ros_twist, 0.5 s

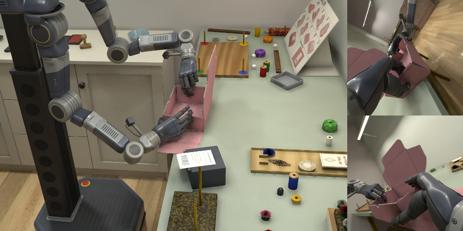R 463 -96 61, 14 98 -12, 88 -7 47, 96, tips 17 -18 120, 21 101 126, 5 102 126, -7 98 121, -27 97 106. L 496 106 44, 30 -29 -91, 14 96 -26, 13, tips 14 -34 123, 24 -63 125, 6 -61 126, -10 -42 58, -22 -41 52. Base. Camera 702 -1519 978, -14 83 -54, 99 14 -4

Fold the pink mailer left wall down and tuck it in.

right_twist: {linear: {x: 0.001, y: 0.000, z: 0.000}, angular: {x: 0.00, y: 0.00, z: 0.00}}
right_gripper: {position: 0.096}
right_thumb: {thumb_x: 0.000, thumb_y: 0.000, thumb_z: 0.000}
right_index: {index_x: 0.000, index_y: 0.000, index_z: 0.000}
right_middle: {middle_x: 0.000, middle_y: 0.000, middle_z: 0.000}
right_ring: {ring_x: 0.000, ring_y: 0.000, ring_z: 0.000}
right_little: {little_x: 0.000, little_y: 0.000, little_z: 0.000}
left_twist: {linear: {x: 0.001, y: 0.000, z: 0.003}, angular: {x: -0.08, y: 0.01, z: -0.02}}
left_gripper: {position: 0.000}
left_thumb: {thumb_x: 0.002, thumb_y: -0.007, thumb_z: -0.004}
left_index: {index_x: -0.002, index_y: 0.005, index_z: -0.002}
left_middle: {middle_x: -0.001, middle_y: 0.006, middle_z: -0.004}
left_ring: {ring_x: 0.002, ring_y: 0.000, ring_z: -0.003}
left_little: {little_x: 0.000, little_y: -0.002, little_z: -0.002}
cmd_vel: {linear: {x: 0.000, y: 0.000}, angular: {z: 0.000}}
